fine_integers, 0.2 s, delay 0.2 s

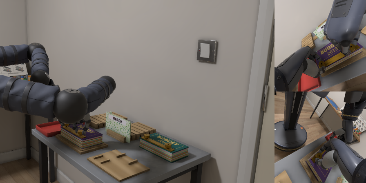R 471 -113 79, 0 0 -100, -60 80 0, 9, tips 16 30 124, 15 62 125, 7 45 64, -10 43 57, -22 42 52. L 450 6 79, 0 -2 -100, -98 -22 0, 10, tips 16 -29 124, 15 -63 124, 7 -45 64, -10 -43 57, -22 -42 52. Base. Camera 104 -1150 482, 50 84 -21, 86 -51 4
47067,-11291,7898,-9870,29810,51,855,1588,2991,12381,1534,6232,12478,668,4458,6377,-982,4262,5698,-2203,4157,5155,44953,560,7894,24401,-19535,184,967,1626,-2942,12366,1527,-6332,12442,680,-4485,6387,-1013,-4264,5727,-2201,-4155,5193,0,0,0

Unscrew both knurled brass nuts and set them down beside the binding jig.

47015,-11175,7920,-16183,26919,44,7,1378,3541,12208,1593,5726,12297,666,4539,6280,-988,4289,5599,-2175,4162,5144,44896,588,7864,28190,-13746,24,0,2000,-6166,11056,2031,-3497,11234,676,-4494,6335,-1013,-4265,5630,-2202,-4155,5097,6,0,0
